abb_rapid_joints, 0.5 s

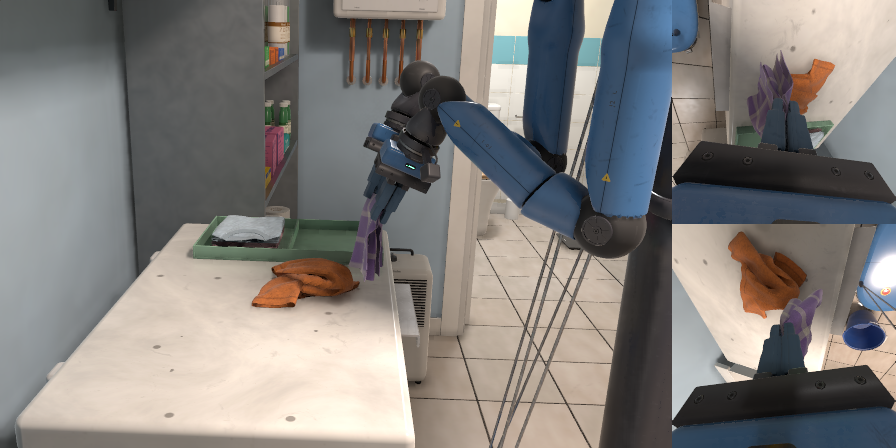R joints -19 -9 136 4 -103 -79, 404 -92 193, 36 19 -91, -92 -12 -38, 4. L joints -38 -6 130 -7 -100 -50, 392 7 182, 40 -16 -90, 92 12 39, 7. Torso joints 787. Base. Camera 435 1149 502, 3 -96 -29, -100 -4 2
T_ROB_R: MoveAbsJ [-18.5,-8.7,135.5,3.8,-103.2,-78.9], vmax, fine, tool0;
T_ROB_R: g_MoveTo 3.7;
T_ROB_L: MoveAbsJ [-37.8,-6.0,130.2,-7.1,-99.5,-49.9], vmax, fine, tool0;
T_ROB_L: g_MoveTo 6.7;
Set_torso [786.6];
Set_base [0.0,0.0,0.0];

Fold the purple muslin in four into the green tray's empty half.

T_ROB_R: MoveAbsJ [-6.4,-14.0,139.8,6.1,-101.6,-84.6], vmax, fine, tool0;
T_ROB_R: g_MoveTo 0.0;
T_ROB_L: MoveAbsJ [-45.9,-0.4,124.0,-8.8,-98.4,-47.8], vmax, fine, tool0;
T_ROB_L: g_MoveTo 3.1;
Set_base [0.1,0.0,0.0];
